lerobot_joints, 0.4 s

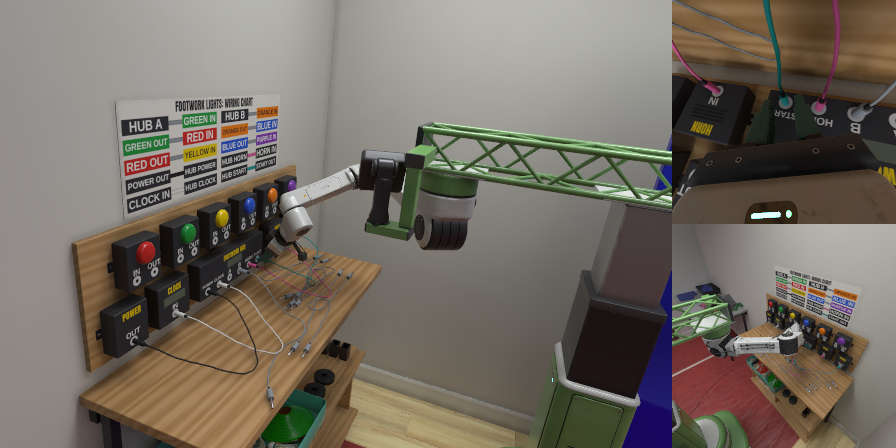R joints 57 101 -111 102 -130 57 -123, 908 -149 125, 62 -26 -74, -1 94 -34, 30. Torso joints 415. Base. Camera 210 1095 753, 32 -89 -33, -92 -37 9
{"j1.pos": 57.0, "j2.pos": 101.2, "j3.pos": -110.6, "j4.pos": 102.5, "j5.pos": -129.7, "j6.pos": 57.1, "j7.pos": -122.6, "grip.pos": 32, "t1.pos": 414.9, "forward.pos": 0.0, "left.pos": 0.0, "turn_left.pos": 0.0}

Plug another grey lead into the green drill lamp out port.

{"j1.pos": 62.2, "j2.pos": 105.6, "j3.pos": -107.6, "j4.pos": 118.3, "j5.pos": -129.0, "j6.pos": 69.7, "j7.pos": -108.2, "grip.pos": 32, "t1.pos": 414.8, "forward.pos": 0.0, "left.pos": 0.0, "turn_left.pos": 0.0}
